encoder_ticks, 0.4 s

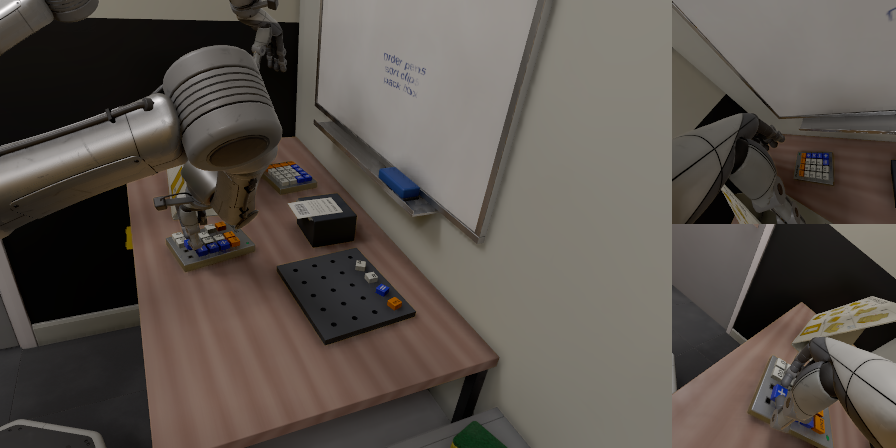R joints 109 48 -127 112 -19 9 113, 514 -2 821, -1 3 -100, 14 99 3, 6, tips 17 35 122, 19 66 124, 7 48 72, -10 44 64. L joints 116 41 -96 47 -91 81 -122, 799 162 1113, 0 0 -100, -87 -49 0, 104, tips 9 10 133, 25 -112 135, 6 -113 135, -11 -113 131. Torso joints 569. Base. Camera 214 -817 1379, 56 65 -51, 79 -61 8
3283,2598,603,3322,1826,2152,3336,6,17,35,122,19,66,124,7,48,72,-10,44,64,3365,2514,958,2583,1011,2974,655,104,9,10,133,25,-112,135,6,-113,135,-11,-113,131,569,0,0,2048

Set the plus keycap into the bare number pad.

3285,2600,598,3334,1822,2133,3340,0,17,39,121,19,62,123,7,48,72,-10,44,64,3366,2515,958,2583,1011,2974,656,104,9,10,133,25,-112,135,6,-113,135,-11,-113,131,569,0,0,2048
